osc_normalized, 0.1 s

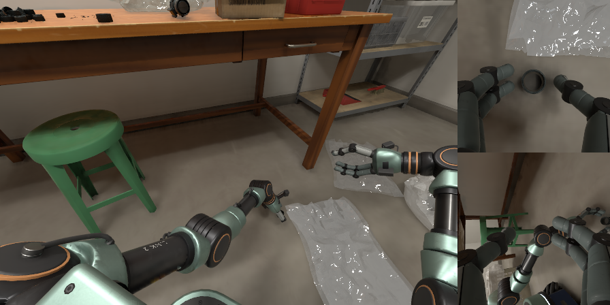R 674 -103 392, 19 88 -43, 14 -46 -88, 44, tips 0 -31 146, 12 30 147, -12 30 147. L 658 17 34, 32 -41 -86, -79 -61 0, 48, tips 0 33 145, 12 -31 147, -12 -32 147. Head 25 40. Camera 130 35 793, 69 32 -65, 42 -91 0

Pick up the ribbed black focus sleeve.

[0.000, 0.000, 0.000, 0.000, 0.000, 0.000, 0.31, 0.000, 0.000, 0.000, 0.000, 0.000, 0.000, 0.000, 0.000, 0.000, 0.002, 0.001, -0.009, 0.000, 0.000, 0.000, 0.24, 0.000, 0.000, 0.000, 0.000, 0.000, 0.000, 0.000, 0.000, 0.000, 0.000, 0.000]
